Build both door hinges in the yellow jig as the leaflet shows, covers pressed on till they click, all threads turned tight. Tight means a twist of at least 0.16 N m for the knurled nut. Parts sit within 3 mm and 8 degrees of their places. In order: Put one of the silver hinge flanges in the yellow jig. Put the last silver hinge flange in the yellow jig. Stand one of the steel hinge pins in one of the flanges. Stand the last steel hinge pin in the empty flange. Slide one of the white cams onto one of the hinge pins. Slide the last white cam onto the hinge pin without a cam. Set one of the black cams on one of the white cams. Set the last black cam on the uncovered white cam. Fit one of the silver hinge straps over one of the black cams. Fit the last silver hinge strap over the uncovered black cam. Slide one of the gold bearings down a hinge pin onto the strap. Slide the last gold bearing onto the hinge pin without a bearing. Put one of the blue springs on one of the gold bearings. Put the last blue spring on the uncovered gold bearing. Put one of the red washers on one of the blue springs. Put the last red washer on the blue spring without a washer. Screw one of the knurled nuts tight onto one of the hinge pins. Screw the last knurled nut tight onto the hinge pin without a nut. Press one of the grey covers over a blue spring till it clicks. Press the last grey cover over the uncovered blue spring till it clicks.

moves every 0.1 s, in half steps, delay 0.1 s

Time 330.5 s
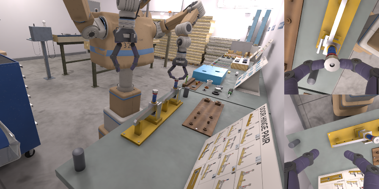C524 R488544398500600500580500560050t500467646i500533647e434465404 L565581482500600500406500533022t500520629i500482631e585476521

L499498504500558500500
L499498504500528500500
hold
hold
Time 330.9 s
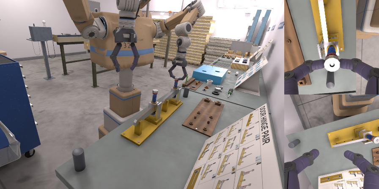C524 R488544398500600500580500560050t500467646i500533647e434465404 L565581482501600500423501564022t500520629i500482631e584475521

Lt500491496i500516492
Lt500497499i500506498
Lt500501500i500499500
Lt500503500i500497500
Lt500505500i500495500
Lt500506500i500494499
Lt500503500
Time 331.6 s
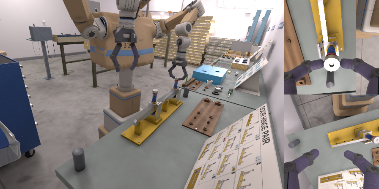C524 R488544399500600500580500560050t500467646i500533647e434465404 L565581482501600500423500564030t500524630i500478631e584475521

Lt500501500i500498499
L501496502500496500500t500499500
L501496502500474500500
L499498503500446500500
